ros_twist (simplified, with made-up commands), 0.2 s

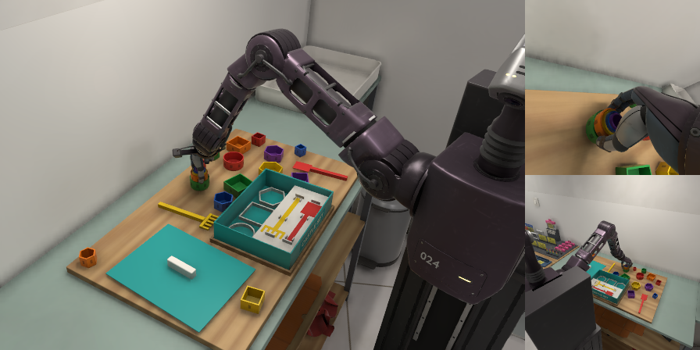R 103 -666 60, 0 0 -100, -51 -86 0, 44, tips 12 11 104, 20 67 105, 5 67 105, -9 35 47, -18 35 43. Base. Camera 745 107 773, -62 -53 -58, -67 74 5

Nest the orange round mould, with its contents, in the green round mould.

twist: {linear: {x: 0.000, y: 0.000, z: 0.000}, angular: {x: 0.00, y: 0.00, z: 0.00}}
gripper: {position: 0.061}
thumb: {thumb_x: -0.001, thumb_y: -0.043, thumb_z: 0.000}
index: {index_x: 0.001, index_y: 0.042, index_z: 0.000}
middle: {middle_x: 0.003, middle_y: 0.043, middle_z: 0.000}
ring: {ring_x: 0.001, ring_y: 0.002, ring_z: 0.011}
little: {little_x: -0.002, little_y: -0.005, little_z: 0.005}
cmd_vel: {linear: {x: 0.000, y: 0.000}, angular: {z: 0.00}}
